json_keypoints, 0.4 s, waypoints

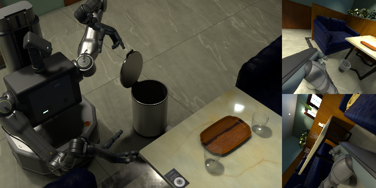R 692 107 614, 11 99 3, 98 -10 -15, 114, tips 18 -13 147, 25 124 148, 5 125 149, -15 125 145, -33 123 122. L 233 363 787, 65 -29 -70, -30 -95 10, 92, tips 18 13 147, 21 -123 148, 5 -71 129, -15 -75 135, -31 -91 130. Camera 1541 -482 1945, -56 45 -70, 64 77 -2
{"right": {"points": [679.7, -12.2, 610.6, 626.3, 113.7, 624.4, 758.3, 100.4, 603.7], "thumb": [17.7, -12.6, 147.0], "index": [25.1, 124.1, 148.4], "middle": [4.7, 124.6, 149.1], "ring": [-14.9, 125.1, 144.7], "little": [-33.4, 122.9, 122.4]}, "left": {"points": [155.1, 397.1, 871.8, 216.1, 309.7, 793.1, 250.1, 416.1, 781.4], "thumb": [17.9, 12.8, 146.9], "index": [20.5, -123.5, 148.2], "middle": [5.0, -71.1, 129.1], "ring": [-14.9, -74.9, 134.7], "little": [-30.7, -91.5, 130.1]}}

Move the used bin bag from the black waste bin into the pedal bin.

{"right": {"points": [679.7, -12.3, 610.5, 626.3, 113.7, 624.4, 758.3, 100.3, 603.8]}, "left": {"points": [154.6, 397.3, 871.8, 217.0, 314.3, 792.6, 248.2, 412.2, 782.0], "thumb": [17.9, 12.6, 147.0], "index": [18.7, -124.1, 147.4], "middle": [7.1, -51.8, 88.7], "ring": [-12.0, -46.7, 83.2], "little": [-26.0, -46.8, 72.0]}}
